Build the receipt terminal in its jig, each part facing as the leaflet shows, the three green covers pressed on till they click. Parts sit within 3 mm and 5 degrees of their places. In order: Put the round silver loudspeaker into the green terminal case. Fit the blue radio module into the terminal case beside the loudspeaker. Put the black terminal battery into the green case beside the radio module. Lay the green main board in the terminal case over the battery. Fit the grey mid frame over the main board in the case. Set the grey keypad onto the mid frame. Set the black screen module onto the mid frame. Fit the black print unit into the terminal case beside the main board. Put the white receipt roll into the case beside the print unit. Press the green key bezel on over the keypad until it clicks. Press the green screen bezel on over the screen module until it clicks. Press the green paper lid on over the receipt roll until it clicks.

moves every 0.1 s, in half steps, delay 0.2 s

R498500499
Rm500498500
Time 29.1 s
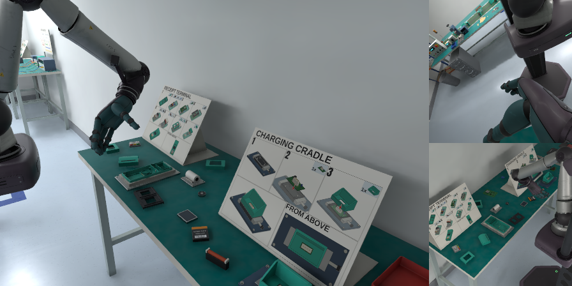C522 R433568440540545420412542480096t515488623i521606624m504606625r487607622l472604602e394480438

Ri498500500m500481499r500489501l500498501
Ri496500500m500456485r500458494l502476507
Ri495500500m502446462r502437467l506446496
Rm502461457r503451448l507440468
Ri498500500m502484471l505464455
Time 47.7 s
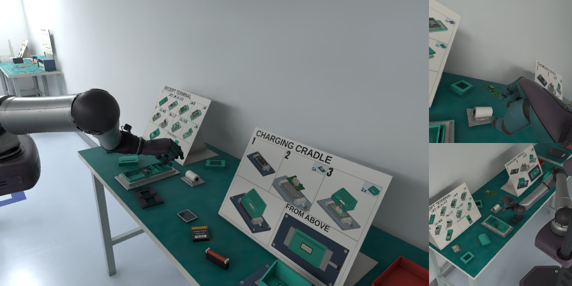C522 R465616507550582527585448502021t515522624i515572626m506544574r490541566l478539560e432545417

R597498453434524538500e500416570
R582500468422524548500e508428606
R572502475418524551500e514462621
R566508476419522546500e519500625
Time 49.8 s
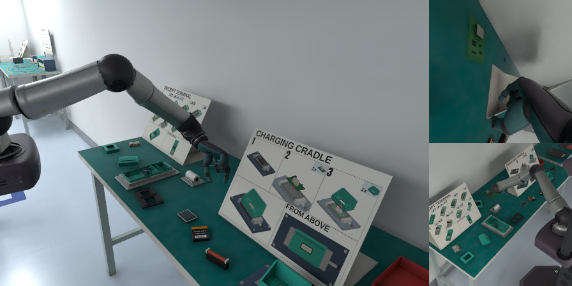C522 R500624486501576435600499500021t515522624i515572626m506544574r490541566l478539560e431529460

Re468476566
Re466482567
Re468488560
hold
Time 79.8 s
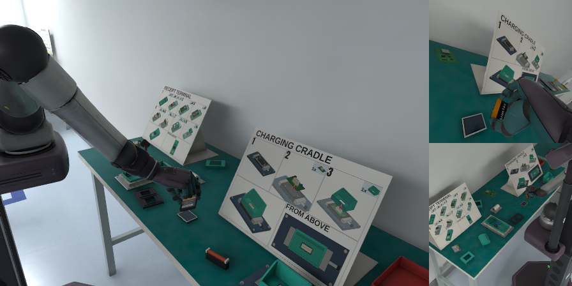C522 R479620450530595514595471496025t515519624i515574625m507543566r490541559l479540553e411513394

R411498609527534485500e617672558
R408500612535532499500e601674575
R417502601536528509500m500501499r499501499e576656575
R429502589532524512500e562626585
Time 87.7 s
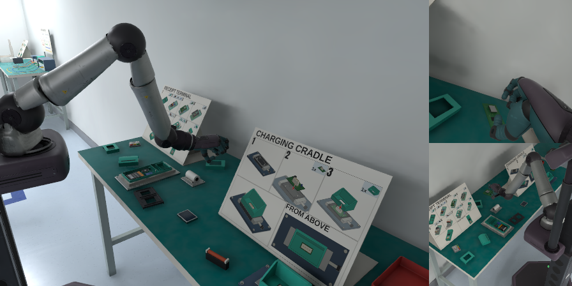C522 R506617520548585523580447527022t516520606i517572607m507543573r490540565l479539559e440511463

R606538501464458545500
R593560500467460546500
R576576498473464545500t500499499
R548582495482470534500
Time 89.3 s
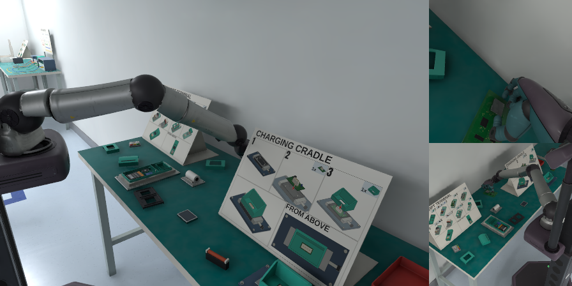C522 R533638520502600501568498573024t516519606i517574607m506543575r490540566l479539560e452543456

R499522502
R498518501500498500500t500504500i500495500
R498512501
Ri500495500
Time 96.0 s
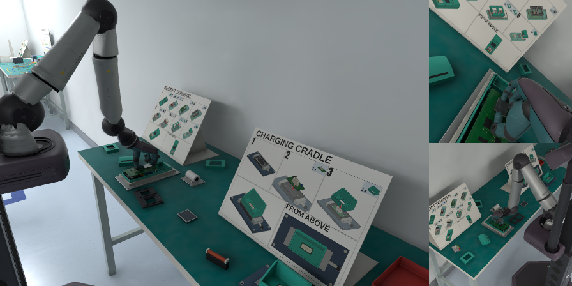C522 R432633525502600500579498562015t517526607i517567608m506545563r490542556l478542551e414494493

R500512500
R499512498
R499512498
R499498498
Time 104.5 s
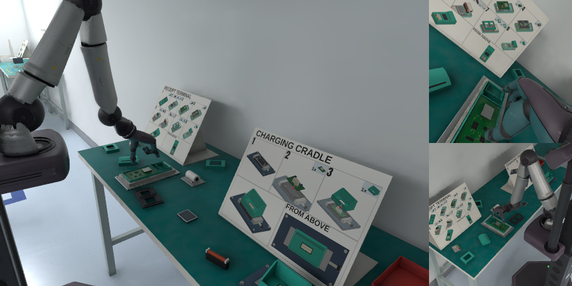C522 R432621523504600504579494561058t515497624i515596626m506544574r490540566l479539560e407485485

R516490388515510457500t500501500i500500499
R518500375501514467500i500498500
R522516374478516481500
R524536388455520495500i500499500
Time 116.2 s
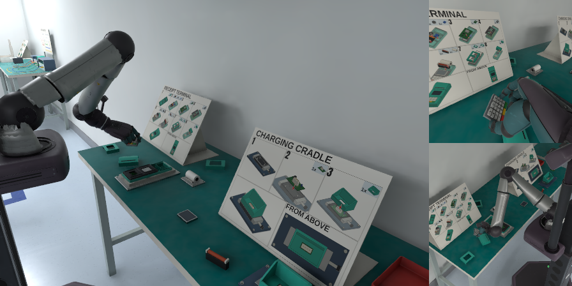C522 R409619562522583552595495468033t515514624i515579626m506545565r490542557l478541552e422517509

R538504362443552542500e550488408
R534512373440546545500
R531522384447540541500
R524538411463532531500
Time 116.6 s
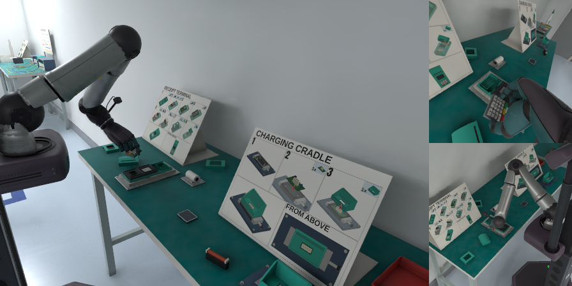C522 R416619535519594527578502437033t515514624i515579626m506545565r490542557l478541552e431513493

R515548438478522518500
R506538467
hold
R501504496498502501500
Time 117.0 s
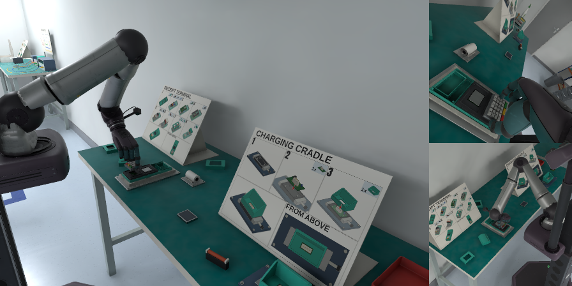C522 R420625518502600500563499423033t515514624i515579626m506545565r490542557l478541552e437516484

R499500498
hold
hold
R499502498501500502500
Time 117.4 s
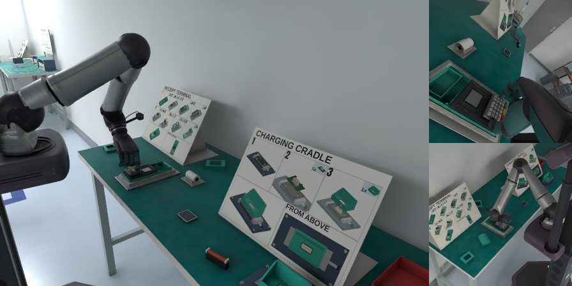C522 R420628516501600498562498421033t515514624i515579626m506545565r490542557l478541552e438518485

R500504500501502504500
R500506500
R499506498
R499508498
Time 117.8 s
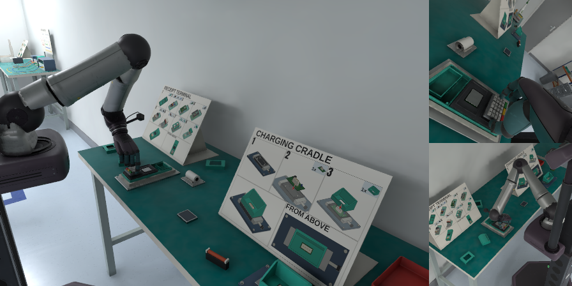C522 R420629516500600498561499421033t515514624i515579626m506545565r490542557l478541552e439519484

R499508498
hold
hold
hold
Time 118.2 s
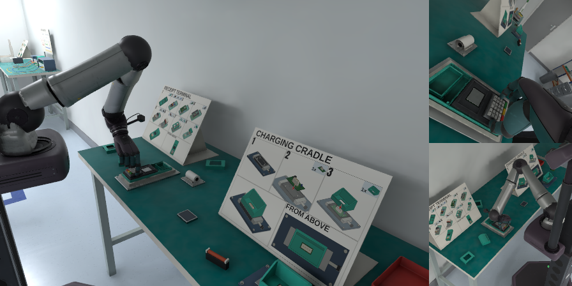C522 R420630516499600498561499421033t515514624i515579626m506545565r490542557l478541552e439520485

R499500498t500503500i501496500
R499498498t499500500i500499500
Rt500498500i500502500
Rt500496500i500504500
Rt500495500i500506500m500499502r500500502l500500502
Rt500497500m500499505
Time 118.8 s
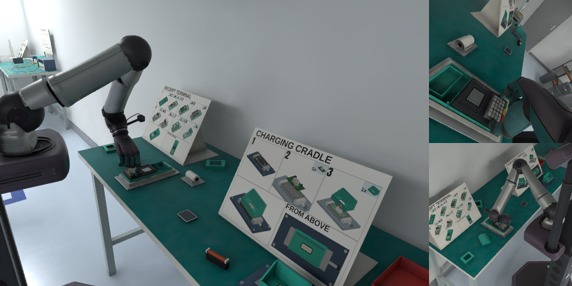C522 R420630516499600498561499421035t515512624i515580626m506545565r490542557l478541552e439520485

Ri500502500m500500506r500498506l501497503
R501494496m500500506l501498503
R510470485503500497500m500500504r500499505l501499503
R523446469510500489500t500499500i500501500l500500502e491448444
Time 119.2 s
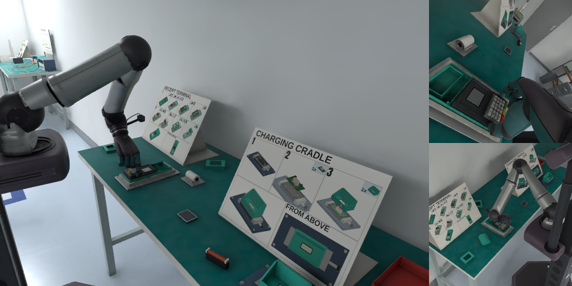C522 R420630516499600498561499421041t515509624i515585626m506544570r490541560l478540554e439520485

R548442438525500469500m500500501r500500502l500500502e483428422
R571456409537498447500m500500501l500500502e478430419
R585476386537500430500e484454446
R590488381530500428500l500500501e499492473
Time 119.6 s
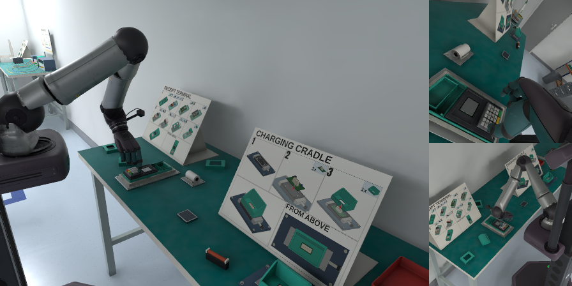C522 R425623512506600504561499421042t515508624i515586626m506544574r490540565l479539558e438512477

R595496383512502443500e508506475
R603498383494504462500e509500456
R609500382479506485500
R613500381474506505500
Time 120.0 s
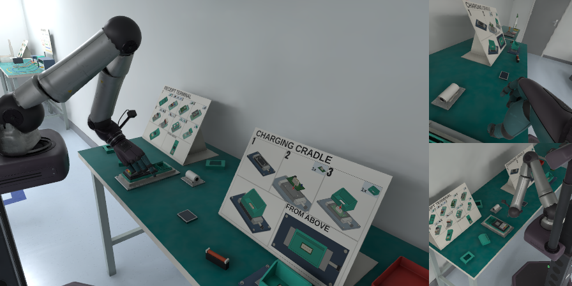C522 R442620493544587521559490420042t515508624i515586626m506544574r490540566l479539559e437507469

R609506388471504532500
R603514398473502555500
R594530411481500567500e468468426
R583544424489500567500e496502439
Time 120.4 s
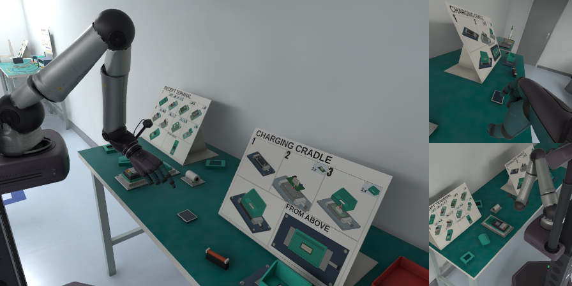C522 R461621472544589508557479421042t515508624i515586626m506544574r490540566l479539559e434502456

R560558447495498551500
R537562467498498532500
R515546486498498515500
hold
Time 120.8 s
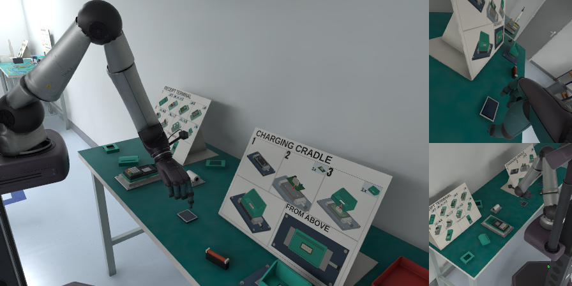C522 R475628458507600499562495422042t515508624i515586626m506544574r490540566l479539559e431500445

hold
R498500499500500500500
hold
hold
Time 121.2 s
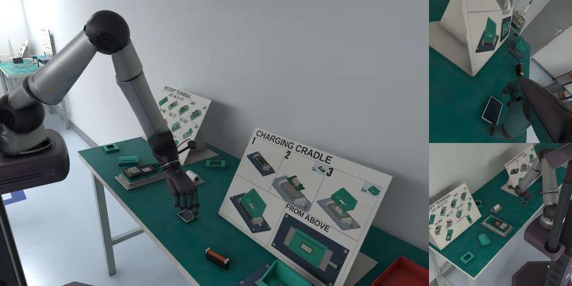C522 R477634456501600499563499422042t515508624i515586626m506544574r490540566l479539559e435504444

R498508501
R499518502502500499500
R499522502
R499520502t500505500i500497500
R498512501
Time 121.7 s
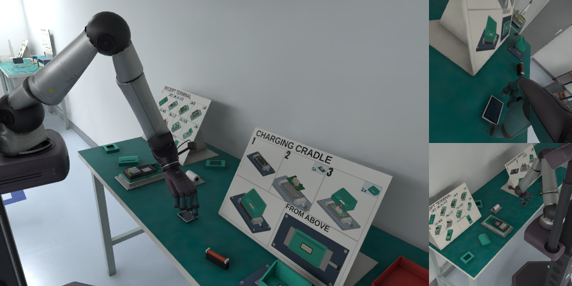C522 R477636456500600499563499422042t515508624i515586626m506544574r490540566l479539559e436505444

R498506499i500497500
R499502498t500504500i500496500
R498502499
Rt500504500i500496500
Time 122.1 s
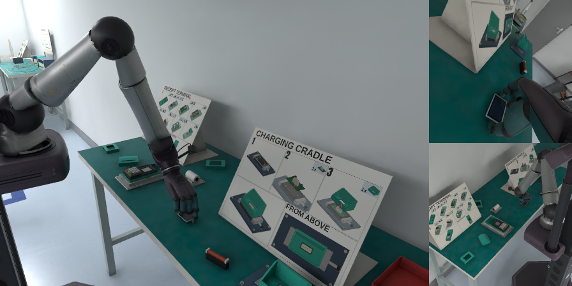C522 R477638457500600500563499422037t515512624i515583626m506544574r490540566l479539559e437507444

Rt501500500i500500499
Rt501505500i501495500m500500499r500500499l500500499
Rt500509499i501491499m500500497r500500497l501500497
Rt500511499i501489499
R498498501499500498500t500510499i500491499m500500497r500500497l501501497
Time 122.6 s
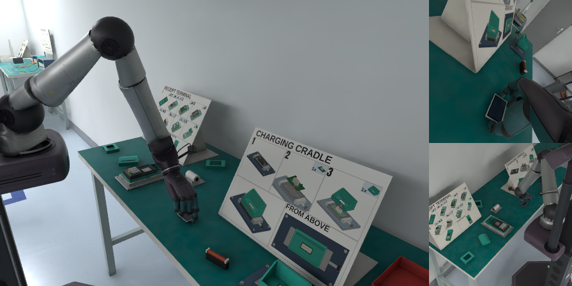C522 R477638457500600500563499422035t515513624i515581626m506544574r490540565l479539559e437507444

R496472501499500496500t500511499i500491499m500500497r500500497
R492442508499500490500t501510499m500500497l500500498
R475418530501500471500t501509499i501492499m500500497r500500497l500500498e459442517
R454416552504500451500i501493500m500500497l500500498e466452534
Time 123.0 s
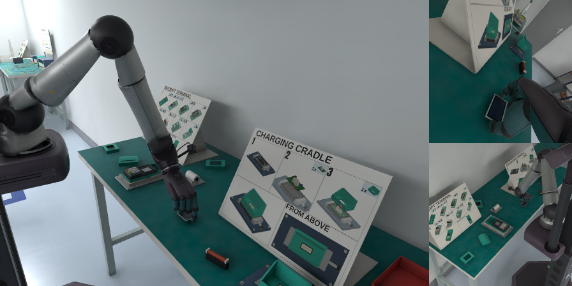C522 R477636457502600499563499422033t515514624i515580625m506544569r491540561l479540555e437507445

R437434575510500435500t500508500m500500497r499501498l500501498e491484552
R429452589518498429500m500500497e519520570
R422472604525498439500m500501498l500501499e536542579
R418484613528496457500r500501499e535550586
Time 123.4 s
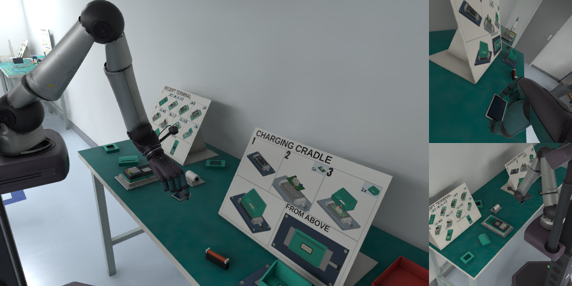C522 R470623466530595502560483422033t515514624i515581626m506544566r490541558l479540553e431498449

R416492620527496478500t500507499e524542581
R415496622524494498500i501493499m500500501e510528570
R417498624517494516500r500501500e497508552
R420498621507496533500e489496538
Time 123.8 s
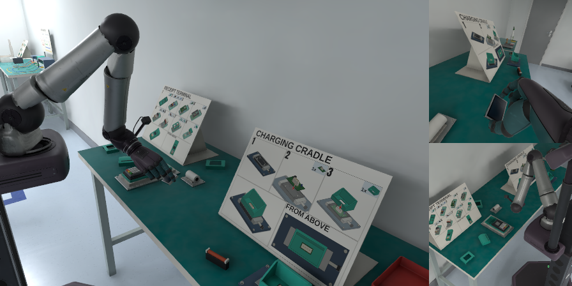C522 R457620486551584517557481420034t515514625i515580626m506545564r490542558l479541552e436505463

R428502619489498553500e489494530
R436504616474498565500e498508532
R439512612468498565500e509532549
R444522602467500554500e514556569
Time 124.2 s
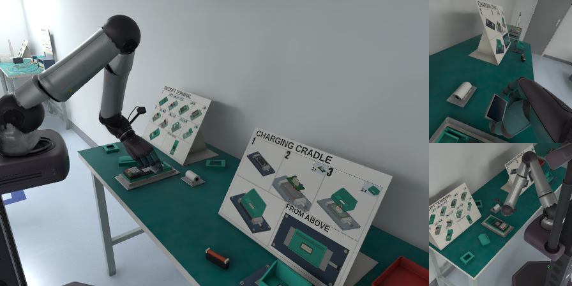C522 R444620505537591520560493420034t515514624i515580625m506545565r490542558l479541552e435506472

R456534576475500538500
R469542548485500521500
R483532521
R493516506499500502500
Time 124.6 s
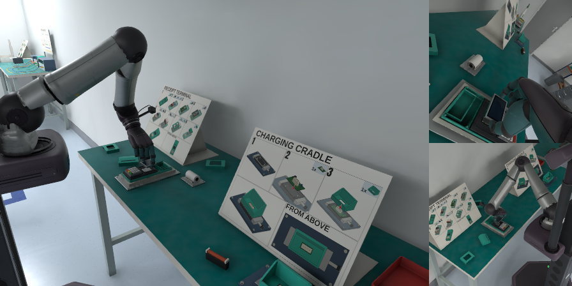C522 R433625523503600500562498421034t515514624i515580625m506545565r490542558l479541552e437514482

hold
hold
R499500498
R499502498502500501500
R499504498
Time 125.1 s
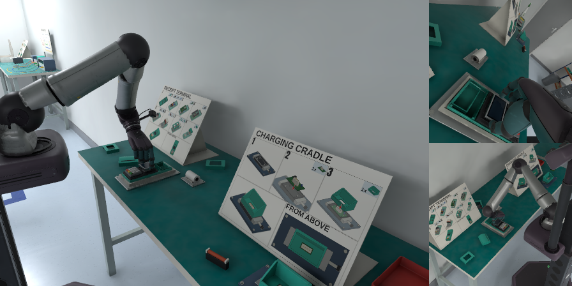C522 R431628525501600499562498421034t515514624i515580625m506545565r490542558l479541552e438518486

R499506498502502501500t502508500i500494500l500500501
R499506498
R499508498
R499506498
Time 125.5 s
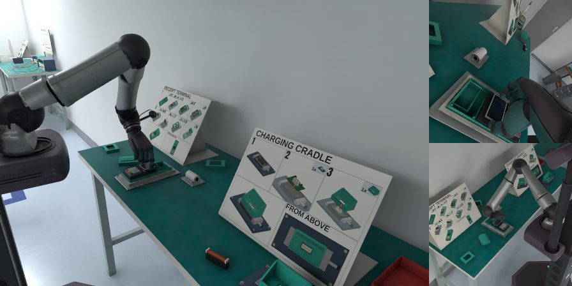C522 R431629525501600500561499421034t515514625i515581625m506545565r490542558l478541552e438519486

R499504498t500506499i501492499
hold
hold
hold
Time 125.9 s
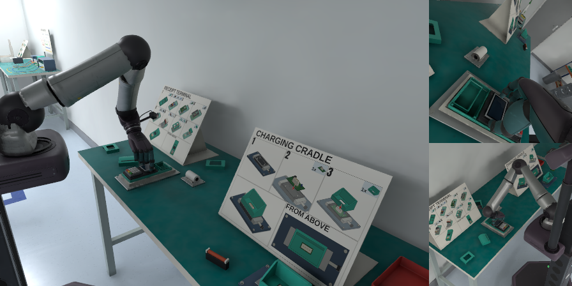C522 R431630525500600500561500421034t516514625i515581625m506545565r490542558l478541553e438519486

Rt500504500i500497500
R499498498t500501500i500501500
Rt500498500i500502500
Rt500496500i500504500
R499498498t500496500
Rt500497500m500500502r500499502l500499501
Rm500499505r500498504l500499504
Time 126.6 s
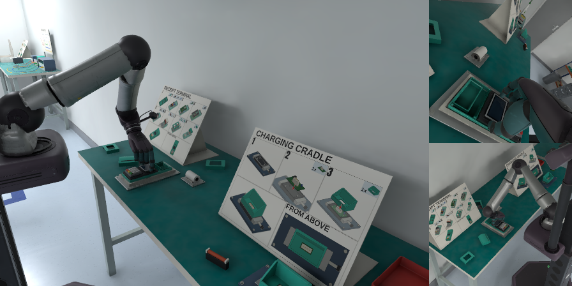C522 R432630525500600500561500421036t516512625i515582625m506545565r490542558l478541553e438519486

R501494496m500499507r500499505
R505470486503498497500r500499505l501499504
R515444469507498494500t499494500i500506500m500500504r500499503
R533436431516496481500r500500502
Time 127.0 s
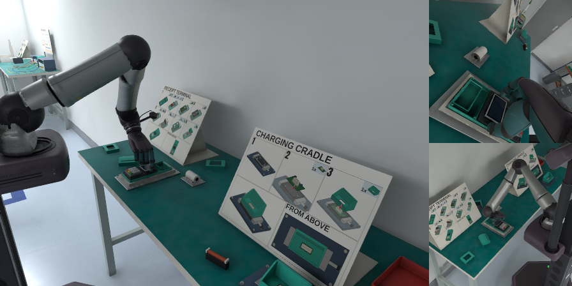C522 R432630525500600500561500421041t516509625i515585625m506544569r490541561l478540555e438519486

R552450393523496469500l500500501e480420396
R564470367527494453500t500498500r500500501l500500501e480432402
R568484358524494444500e486458423
R567494356513494441500e498486455
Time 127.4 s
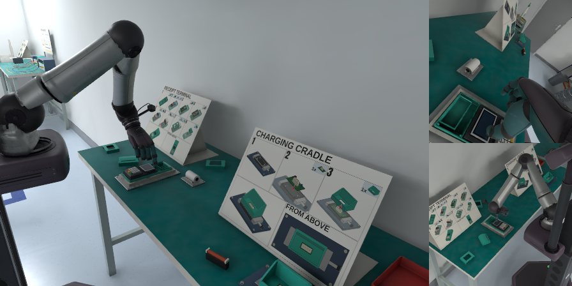C522 R437621516510599508563500422049t515503625i515591625m506543574r490540565l479539559e436508474

R568500358502496444500e513512472
R572500361490498455500e518520473
R575500362481500468500e515516463
R578500359474500480500e508506452
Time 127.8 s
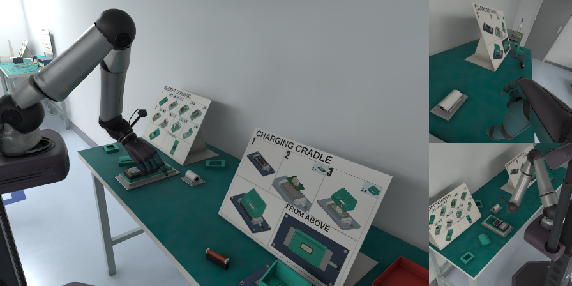C522 R451619491541589518563486424050t515502625i515591625m506543574r490540566l479539559e434503463

R578500359472500489500e500498446
R580500359471500493500e495492443
R581498360474498497500e488488439
R579498361485496506500e473474429
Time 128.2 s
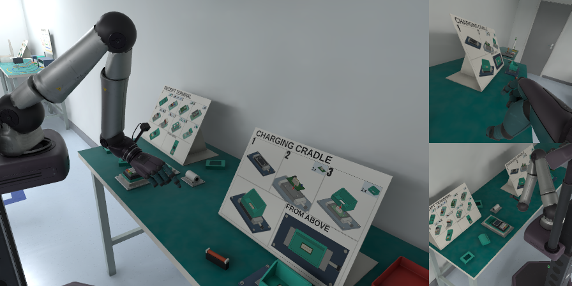C522 R465619467554584508561468427050t515502625i515591625m506543574r490540566l479539559e436504455

R579498363497492513500e457460416
R576496368513488519500e442454406
R570498374527486522500e433462398
R565502379535484522500e434478383
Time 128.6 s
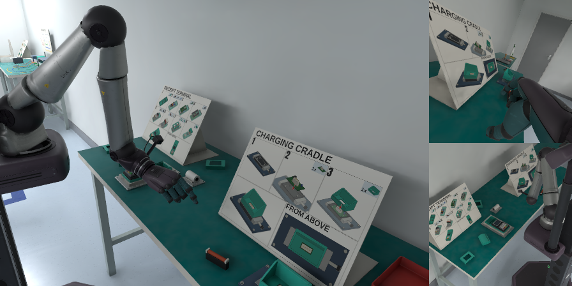C522 R477619446553585500562461432050t515502625i515591625m506543574r490540566l479539559e432501443

R562508384541484520500e435504364
R559518387541484516500
R554530392538486511500
R541544414528490505500
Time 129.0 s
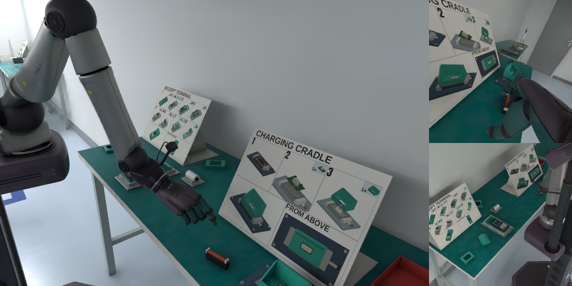C522 R491620423540589521573484434050t515502625i515591625m506543574r490540566l479539559e421497423

R526550443516494500500
R514538474508498498500
R506520492
hold
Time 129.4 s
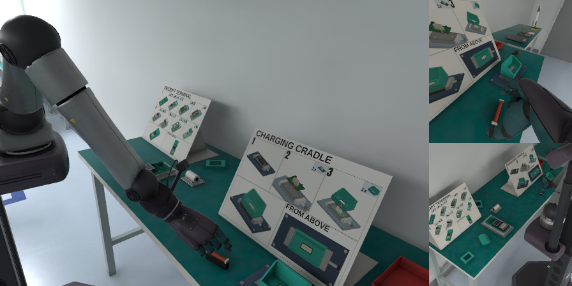C522 R498627408533586540578499437050t515502625i515591625m506543574r490540566l479539559e413509399

hold
hold
hold
hold
R497498503
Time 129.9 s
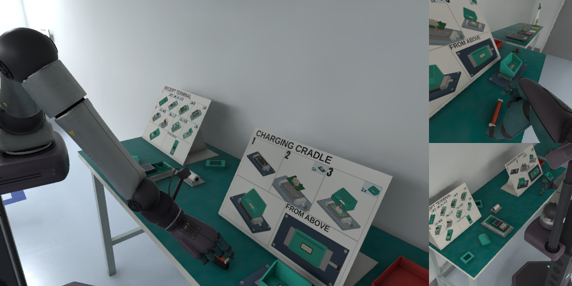C522 R499629407533585541578499437050t515502625i515591625m506543574r490540566l479539559e413512396

R497498505
hold
hold
hold
R499510502502500499500
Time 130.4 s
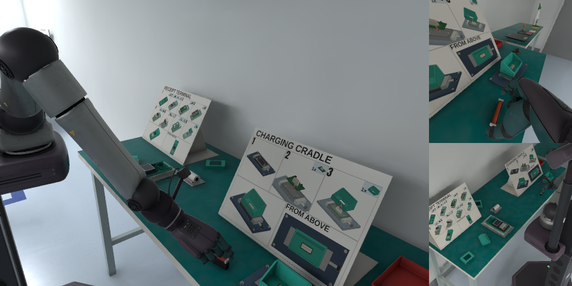C522 R499629407533585541578499437050t515502625i515591625m506543574r490540566l479539559e413512396

R501520502
R500526500
R500522500t500504500i500494500
R498516501
Rt500504500i500494500
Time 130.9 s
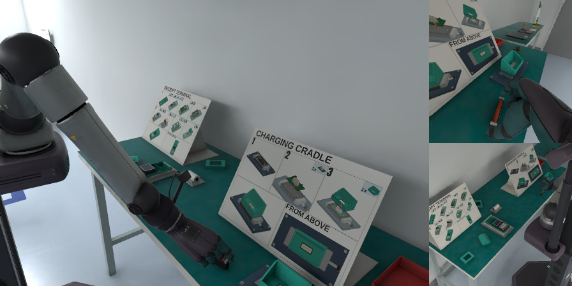C522 R500632407533585542578500437050t515502625i515591625m506543574r490540566l479539559e414515395

Rt500504500i500500501
Ri500501500
Rt500501500i500496500
Rt500507500i500489499m500500498r500500499l500500499
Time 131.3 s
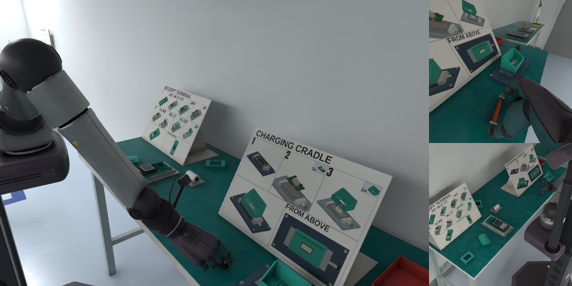C522 R500634407533585541578500437043t515507625i515586626m506543574r490540566l479539559e415517394

Rt501512500i501485499m500500497r500500497l501500497
R499494502t501515499i501486499m500500497
R497466505498500501500t501516499i502485499m500500497r500500497l501501497
R495434512496502499500i501485499m500500497r500500497
